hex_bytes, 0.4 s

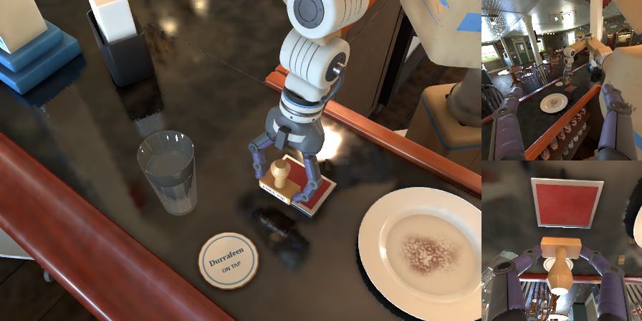R 37 623 386, -17 96 -21, 79 0 -62, 56, tips 0 -38 146, 0 35 146. L 671 308 462, -99 7 -13, -13 11 99, 126, tips 0 75 146, 0 -74 147. Camera 696, -4 82 57, 100 4 0

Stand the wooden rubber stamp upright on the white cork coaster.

4127C6950800800800AC28008008008008008007FF7F780D800800800000800800800800800800
